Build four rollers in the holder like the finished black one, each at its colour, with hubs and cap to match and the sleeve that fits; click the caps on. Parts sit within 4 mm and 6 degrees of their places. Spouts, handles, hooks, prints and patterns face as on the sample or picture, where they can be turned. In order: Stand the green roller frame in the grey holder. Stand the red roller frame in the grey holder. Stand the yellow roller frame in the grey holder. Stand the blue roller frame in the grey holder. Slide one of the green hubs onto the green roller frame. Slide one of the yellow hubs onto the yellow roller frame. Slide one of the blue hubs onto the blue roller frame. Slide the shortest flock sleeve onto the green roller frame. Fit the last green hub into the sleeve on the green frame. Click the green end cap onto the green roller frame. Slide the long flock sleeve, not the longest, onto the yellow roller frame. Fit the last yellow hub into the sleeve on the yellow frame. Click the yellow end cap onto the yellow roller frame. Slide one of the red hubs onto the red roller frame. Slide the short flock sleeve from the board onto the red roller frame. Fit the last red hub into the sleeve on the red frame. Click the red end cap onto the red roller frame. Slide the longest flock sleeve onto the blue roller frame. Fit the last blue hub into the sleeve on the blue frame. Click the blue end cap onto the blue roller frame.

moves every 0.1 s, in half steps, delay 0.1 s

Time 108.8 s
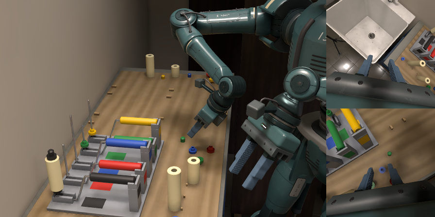C529 R519680542452583528551500586040e514608590 L534632418449584481466500594044e630584397

R502508499499500498500
hold
hold
R494516501500500500481
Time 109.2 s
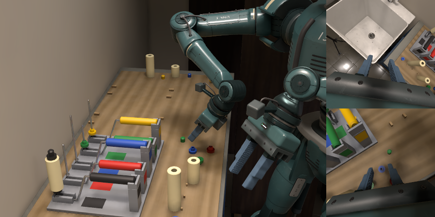C529 R519682542453584528551500586040e514610589 L534632418449584481466500594044e630584397

R490532504
R489540505
R490540504
R494534501
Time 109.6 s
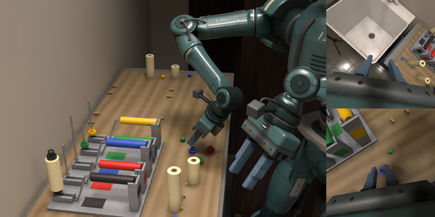C529 R517689543453584528551500586021e514613589 L534632419449584481466500594044e630585397

R500528500
R502514499
hold
R500500500
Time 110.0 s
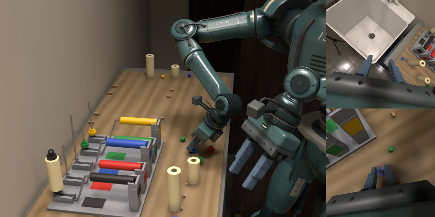C529 R517694543453584528551500586021e515616589 L534632418449584481466500594044e630585397

R500500500500500500479
hold
hold
hold
R498498501
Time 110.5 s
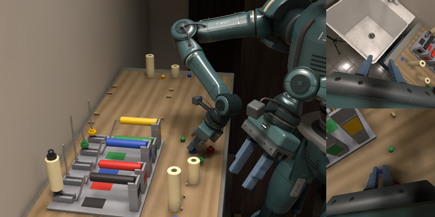C529 R517694543453584528551500586013e515616589 L534632418449584481466500594044e630585397

R498484501e498486501
R497468499e496474505
R488460496500496500500
R471460492500492500500
